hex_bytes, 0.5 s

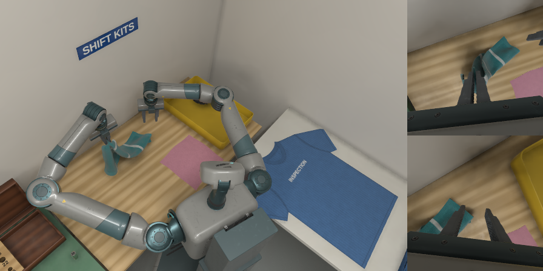R -138 1339 1082, -5 99 11, 97 2 23, 52. L -309 1226 844, 2 98 19, 78 -13 61, 6. Base. Camera 2253, 9 80 59, 99 -11 0

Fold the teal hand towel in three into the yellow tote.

800800800800800800972800800800800800800F26800800800
